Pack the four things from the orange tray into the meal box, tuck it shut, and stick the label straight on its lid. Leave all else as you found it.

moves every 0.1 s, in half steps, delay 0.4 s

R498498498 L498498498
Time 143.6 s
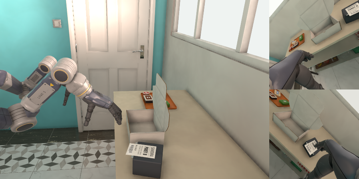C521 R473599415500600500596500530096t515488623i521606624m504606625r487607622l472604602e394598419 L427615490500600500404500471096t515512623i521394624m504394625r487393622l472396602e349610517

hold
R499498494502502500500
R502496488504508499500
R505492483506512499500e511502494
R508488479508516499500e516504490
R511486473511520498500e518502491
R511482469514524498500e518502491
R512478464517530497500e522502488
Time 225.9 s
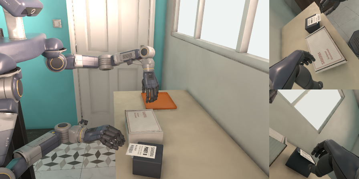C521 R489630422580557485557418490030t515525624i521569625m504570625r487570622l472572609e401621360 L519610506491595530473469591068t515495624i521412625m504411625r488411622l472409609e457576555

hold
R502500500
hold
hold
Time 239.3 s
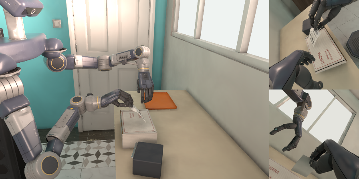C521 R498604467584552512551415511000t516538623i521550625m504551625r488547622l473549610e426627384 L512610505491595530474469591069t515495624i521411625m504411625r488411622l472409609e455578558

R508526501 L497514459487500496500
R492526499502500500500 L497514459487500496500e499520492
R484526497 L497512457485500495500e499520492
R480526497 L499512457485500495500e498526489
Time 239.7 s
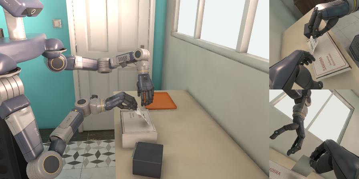C521 R503609468584552514552415503000t516538623i521550625m504551625r488547622l473549610e427627386 L512613498493597522473477593069t515495624i521411625m504411625r488411622l472409609e455581557

R478526496 L499516459487500496500e498526489
R478526496 L498516461488500496500
R482528497 L497520467488500496500
R484526497 L496524475490500496500
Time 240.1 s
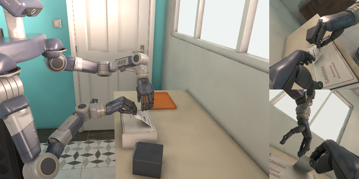C521 R502615468584552515552415502000t516538623i521550625m504551625r488547622l473549610e424629386 L512616488497599511473488595069t515495624i521411625m504411625r488411622l472409609e454586555

R486526498 L497526483494500497500
R490524498 L498528489496500499500
R494514499 L497526495
L496526499
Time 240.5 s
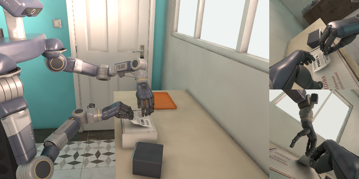C521 R498621468584552515552415502000t516538623i521550625m504551625r488547622l473549610e419631385 L512620480499600502472498596069t515495624i521411625m504411625r488411622l472409609e454592553

L496524499
L496520499
L498512500
hold
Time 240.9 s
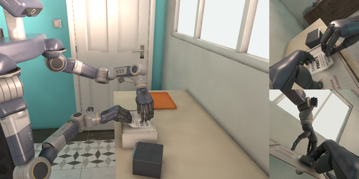C521 R496625468584552515552415502000t516538623i521550625m504551625r488547622l473549610e417631384 L512627478500600500472500596069t515495624i521411625m504411625r488411622l472409609e452597552

Lm500500501
hold
hold
hold
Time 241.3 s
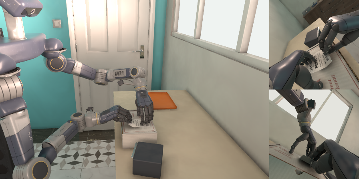C521 R496625467584552515552415502000t516538623i521550625m504551625r488547622l473549610e417631384 L512629478500600499472501596068t515495624i521411625m504412625r488411622l472409609e451599552

R500500500 Lt501500500
hold
R500498500 Lm500499502
Li499500500
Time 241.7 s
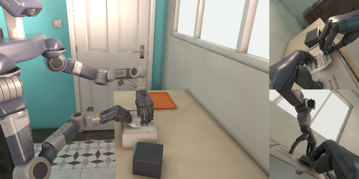C521 R496625467584552515552415502000t516538623i521550625m504551625r488547622l473549610e417631384 L512629478501600498472502596068t515495624i521412625m504412625r488411622l472409609e451599552

Ri499494498
hold
Rt500503499i499497499m500499500 L498510502504500499500i501500500m500498501
R500498500t500501500i501500500m500501500 L496512501503500494500i501500500
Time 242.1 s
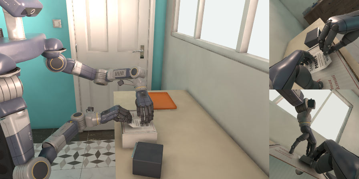C521 R497625467584552515552415502000t516538623i521550625m504551625r488547622l473549610e417631384 L512629478501600498472502596068t515495624i521411625m504412625r488411622l472409609e451599552

R500496500t500499500i501502500m500502500r500502500l500502500 L495514503501498492500e486508510
R498494500t500497500i500503500m500503500r500503500l500503500 L495516503500500490500m499498501e484510511
Rt500496500i500504500m500504500r500505500l500505500 L496516501499500492500t500500501
Rt500493500i500510500m500509500r500508500l500509500 L498518502499500496500
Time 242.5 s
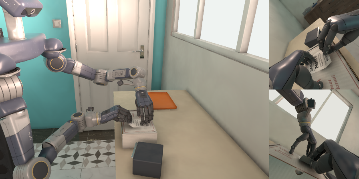C521 R497625468584552515552415502000t515538623i521549625m504551625r488547622l473549610e417631384 L512629478503600499472502596068t515495624i521411625m504412625r488411622l472409609e450599552

Rt500492501i500509500m500508500r500513501l500510500 Lm500501499
Rt500492501m500506500r500509500l500507500 L499518504
Rt500493501i500503500r500506500l500506500
hold
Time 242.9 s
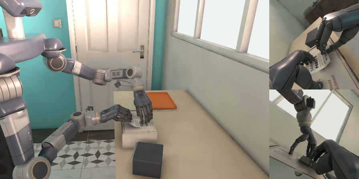C521 R496624467584552515552415502004t515534623i521553625m504555625r488551622l473553610e417631384 L511629478509600499472503596070t514495624i521411625m504410626r488411622l472409609e448600554

hold
R502498502
Rt499500500 Lt501500500
Rt500501500
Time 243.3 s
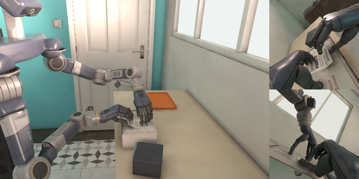C521 R496624467584552515552415502021t515525624i521561625m504562625r488562622l473563610e417631384 L511629478510600500472503596069t515495624i521411625m504411625r488411622l472409609e448600554

R500500500t500502500
hold
Rt500502500
Rt500502501i499501501
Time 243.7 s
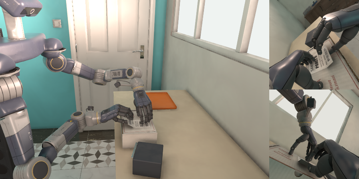C521 R497624468584552515552415502023t515524624i522562625m504562625r488562622l473564610e417631384 L511629478510600500472503596069t515495624i521411625m504411625r488411622l472409609e448600554

hold
Rt500502500 L500516502500500502500
L500516502502500502500t501500501
hold
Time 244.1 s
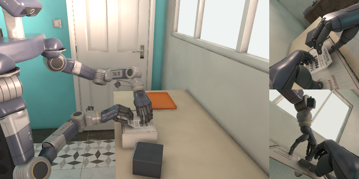C521 R497624468584552515552415502021t515526624i522562625m504562625r488562622l473564610e417631384 L512629478510600500472503596069t515495624i521411625m504411625r488411622l472409609e448600554

hold
hold
Li499500500
L499516504500500502500
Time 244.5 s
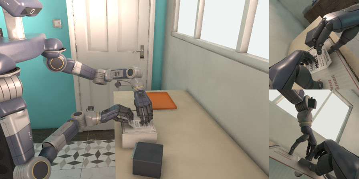C521 R497624468584552515552415502020t515528625i521563626m504562625r488562622l473564610e417631384 L512629478509600501472501596069t515495625i521412625m504411625r488411622l472409609e449599554

R498500500 L499516504502500502500
R496500499t500500499 L500516502504500503500
R494500499 L500516502504500503500
R492500499 Lt501500499m501500500
R488498500 Li499499501
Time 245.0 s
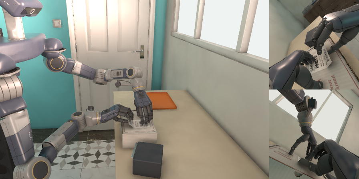C521 R497624468584552515552415502020t515528625i521563626m504562625r488562622l473564610e417631384 L512629478508600501472501596068t515495625i521412625m504411625r488411622l472409609e449599554

R484496499t500502500
R480496499
R476496498
R474496498t501504499 Lt499500500
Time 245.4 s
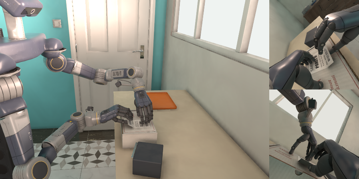C521 R496624467584552515552415502022t515526624i521563626m504562625r488562622l473564610e417631384 L512629478507600501472501596069t515495625i521412625m504411625r488411622l472409609e450599553

R476498496t500503500
R482500497500502500500t500503500
R484500497t500503500
R490500498
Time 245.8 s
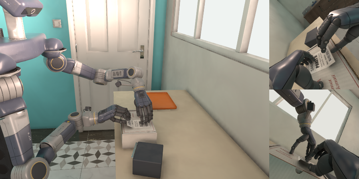C521 R492624467584551515552414502020t515527624i521563626m504562625r488562622l473564610e415631383 L511629478507600500472502596069t516495624i521411626m505411625r488411622l472409609e449599554

hold
Li500500499
Lt499500501
L500516502
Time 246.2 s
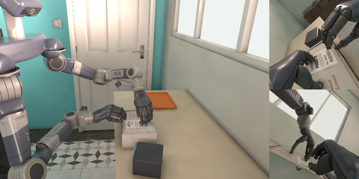C521 R488624467585551515552414501017t515530624i521563626m504562625r488562622l473564610e414632382 L511629478507600500472502596069t515495624i521411626m505411625r488411622l472409609e449599554

Lm499500500
R488500498 L500514502508500503500
R468500497 L500508502513500506500i500500501m499500501
R456512495 L502504500519500509500i500500501
